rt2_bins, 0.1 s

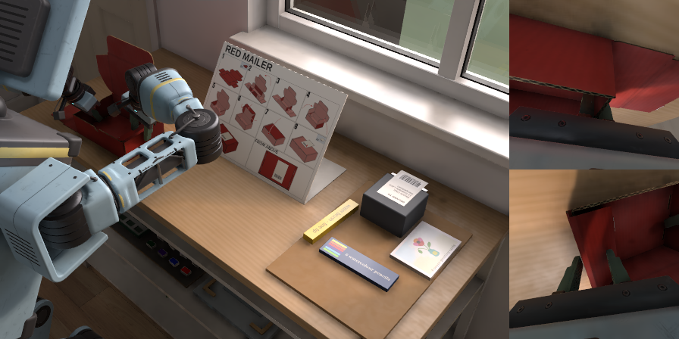R 557 10 61, 10 28 -95, 10 95 29, 41. L 582 218 18, 43 -5 -90, 12 99 0, 3. Base. Camera -374 -970 1009, 65 41 -64, 54 -84 0

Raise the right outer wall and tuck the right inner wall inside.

0 128 128 127 124 128 127 160 128 128 128 128 128 128 246 128 128 128
